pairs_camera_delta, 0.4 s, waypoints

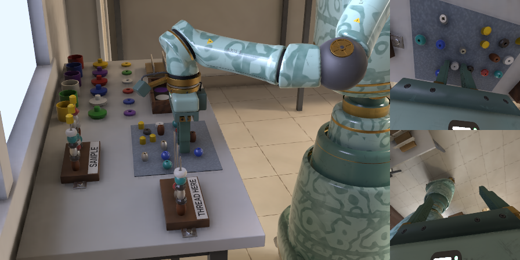R 130 -507 1578, 1 90 44, -2 -44 90, 110. L -24 27 1086, 0 90 44, -14 -44 89, 27. Camera 520, -1 -90 -44

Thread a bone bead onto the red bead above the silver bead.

R: position x=+0 y=+0 z=+0 | L: position x=+0 y=+0 z=+0 rotation rx=+0.0 ry=-0.1 rz=+0.1 grip=-26
